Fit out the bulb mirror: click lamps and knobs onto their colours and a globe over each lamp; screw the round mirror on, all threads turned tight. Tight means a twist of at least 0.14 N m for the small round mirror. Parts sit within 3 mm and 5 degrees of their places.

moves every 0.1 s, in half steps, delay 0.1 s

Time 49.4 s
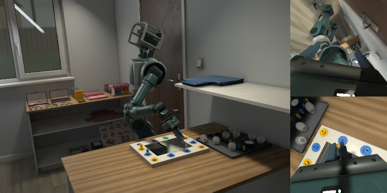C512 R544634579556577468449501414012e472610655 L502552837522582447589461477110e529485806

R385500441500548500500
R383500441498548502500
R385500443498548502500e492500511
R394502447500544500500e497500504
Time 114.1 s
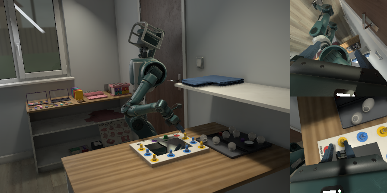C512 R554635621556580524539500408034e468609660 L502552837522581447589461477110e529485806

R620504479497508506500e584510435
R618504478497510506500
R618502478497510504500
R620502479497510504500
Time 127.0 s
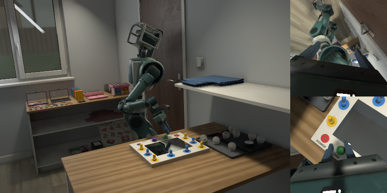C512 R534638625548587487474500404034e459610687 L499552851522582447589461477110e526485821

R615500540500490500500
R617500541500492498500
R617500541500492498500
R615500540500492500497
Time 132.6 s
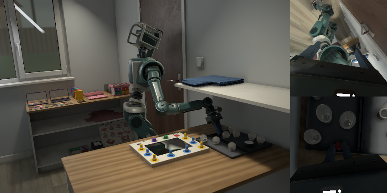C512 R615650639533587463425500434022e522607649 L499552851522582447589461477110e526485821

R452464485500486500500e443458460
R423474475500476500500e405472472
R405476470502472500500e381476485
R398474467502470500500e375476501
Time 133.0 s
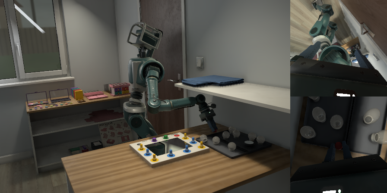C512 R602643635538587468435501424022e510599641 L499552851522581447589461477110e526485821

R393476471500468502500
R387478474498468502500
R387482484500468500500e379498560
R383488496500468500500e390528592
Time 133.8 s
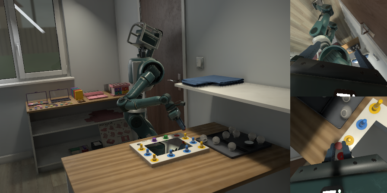C512 R552635631549586489478500402022e461601667 L499552851522582447589461477110e526485820

R419512519502476500500e483524580
R456520512502486500500e495516548
R481518505
R495508503
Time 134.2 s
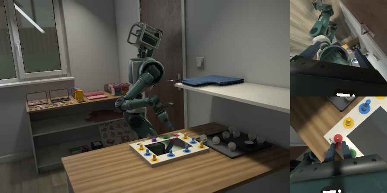C512 R537638634550586497493500400022e455605685 L499552851522582447589461477110e526485821

hold
R500502500
R500502500500498500500
hold
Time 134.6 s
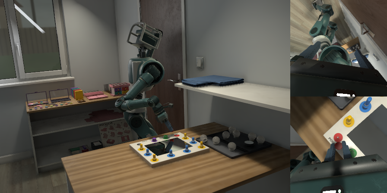C512 R536639634550586497493500400022e455606686 L499552851522582447589461477110e526485821

R500500500
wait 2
R514502500
R531506498
R539514497
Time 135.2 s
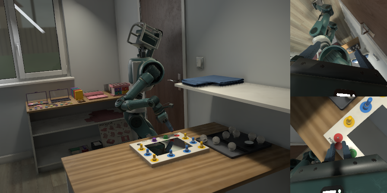C512 R538639634550586497494500400022e455606685 L499552851522581447589461477110e526485821

R535522499
R520522499
R506518499
R500516500
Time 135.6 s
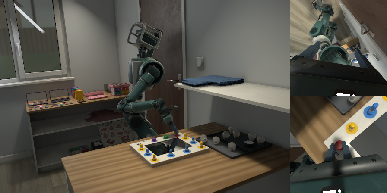C512 R544643634550587497494500400022e460609682 L499552851522582447589461477110e526485821

R500516502
R500512502
hold
hold
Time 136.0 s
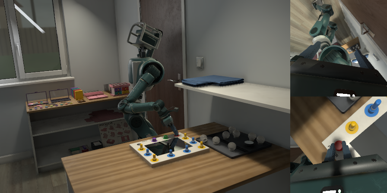C512 R545645634551586497494500400022e460609683 L499552851522581447589461477110e526485821

R498514502501500504500
R496522501501502506500
R494530501503502506500
R494536501503502508500
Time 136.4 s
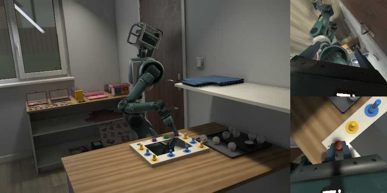C512 R544645634550586496493499400022e460609683 L499552851522581446589461477110e526485821

R494538503
R494536503
hold
R494534503
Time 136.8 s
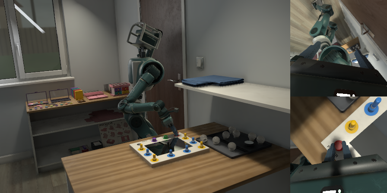C512 R544646634550587495492499400022e460610683 L499553852522581446589460477110e526485821

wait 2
R496522501503498505500
R498510502504498503500
R498504502
R500498502502498500500
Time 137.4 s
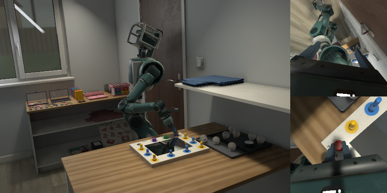C512 R544646634550587496493500400022e460610683 L499552851522582447589461477110e526485821

hold
R500496500
hold
hold
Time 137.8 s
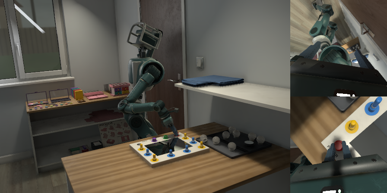C512 R544646634549587496493500400022e460609683 L499552851522582447589461477110e526485820

R500500500500500500500
hold
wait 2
R500500500500500500512
hold
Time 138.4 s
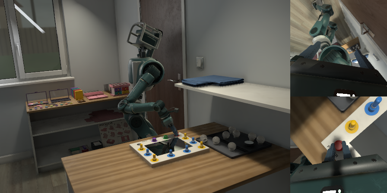C512 R544646634550587496492500400022e460609683 L499552851522582447589461477110e526485821

hold
hold
R500492500
R500474498502504502500
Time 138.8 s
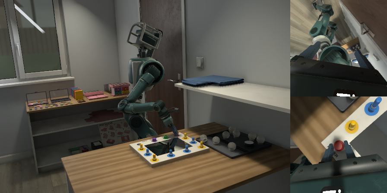C512 R544646634550587496492500400034e460609683 L499552851522582447589461477110e526485821

R499464490501514504503
R499470478501530510500
R500478470502544514505
R501482466506550515500
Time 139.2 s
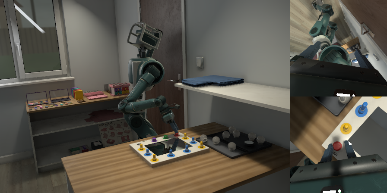C512 R544639630543589489476500403040e461609679 L499552851522581447589461477110e526485821

R501482466506550515503
R500482468508550515500
R502484470510552516503
R506486473510552514500e532486444
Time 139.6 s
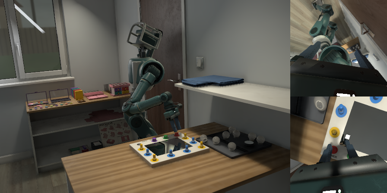C512 R544635623527595481441501419046e468610671 L499552851522581447589461477110e526485821

R511490479510550512500e521466436
R516494484513550510500e523462435
R520496487513550510503e531462438
R526498489515552508500e534462442
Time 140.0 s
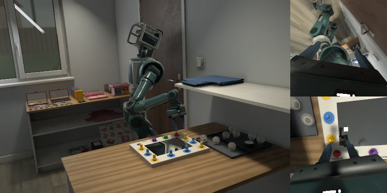C512 R547633619511598483415500447049e475605657 L499552851522581446589461477110e526485821

R529500492515552506500e538462447
R531502494516552504500e539466455
R533500495516550502500e539476465
R535500493516550500500e537476469
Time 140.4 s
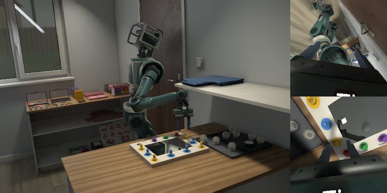C512 R554633617501600493401500484049e483596645 L499552851522581447589461477110e526485821

R533500493516550498504e534476472
R533500493516552498500e529478478
R535500493515552496500e527482482
R537500493515550494500e528494490
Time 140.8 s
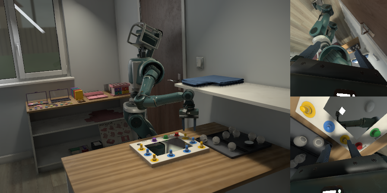C512 R562633615501600506403500523053e491591639 L499552851522581447589461477110e526485820

R537500493515550492500
R537500493513550492500
R538500491514550490503
R540498489512550488500
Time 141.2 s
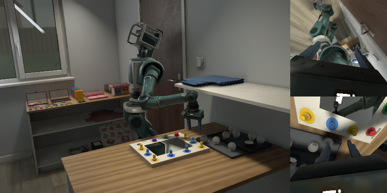C512 R570633614511598515419500558053e497592638 L499552851522582447589461477110e526485820

R538500491510550487500
R538500491510550487500
R534502491508542489500
R523512493505528493500
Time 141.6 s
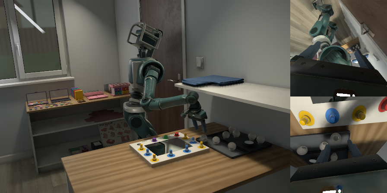C512 R579633612526595517446500584056e501596640 L499552851522581447589461477110e526485821

R513516496503516494500
R504510499
hold
R500500500
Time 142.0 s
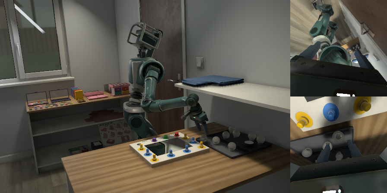C512 R581635611531594516455500590056e502598641 L499552851522582447589461477110e526485821

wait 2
R500518502500502500493
R502538502500504500500
R504542503
R504536503
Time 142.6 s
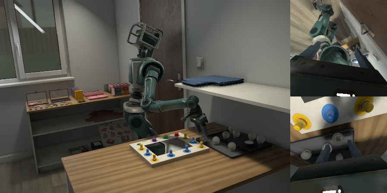C512 R581640611531594515457500590056e502600642 L499552851522582447589461477110e526485821

R502532502
R502528500
R502518500
R500508500
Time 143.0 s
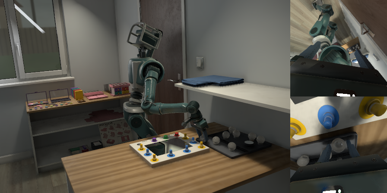C512 R582647611531594515457500590049e502602644 L499552851522582447589461477110e526485821

hold
hold
R500500500500500500481
hold
hold
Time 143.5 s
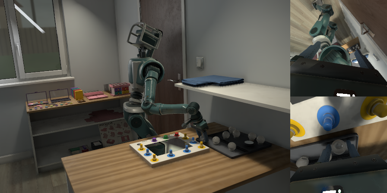C512 R582648611531594515457500590048e502602644 L499552851522582447589461477110e526485821

hold
hold
hold
R500484500
R500468500
